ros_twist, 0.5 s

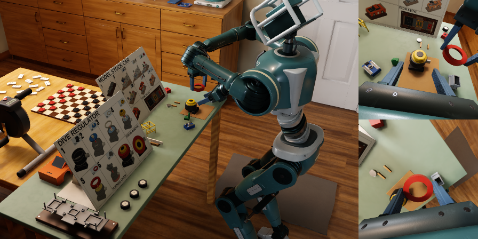R 497 -81 98, 1 0 -100, -36 -93 0, 66. L 411 3 89, 78 13 -61, 16 -99 0, 70. Base. Camera -491 1489 1090, 48 -69 -54, -81 -58 1

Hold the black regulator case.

right_twist: {linear: {x: -0.004, y: 0.113, z: -0.012}, angular: {x: 0.00, y: 0.00, z: 0.62}}
right_gripper: {position: 0.056}
left_twist: {linear: {x: -0.002, y: 0.000, z: -0.070}, angular: {x: 0.02, y: -0.04, z: 0.00}}
left_gripper: {position: 0.070}
cmd_vel: {linear: {x: 0.000, y: 0.000}, angular: {z: 0.000}}
